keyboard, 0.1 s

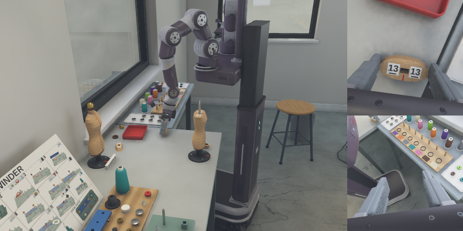R 280 413 2146, -53 65 -54, -70 2 71, 60. L -77 729 1464, -26 97 1, 4 0 100, 85. Base. Camera 756, -1 41 91, 100 3 0

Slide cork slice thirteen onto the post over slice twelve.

L> d6 r19 s6 k1 l1 x10
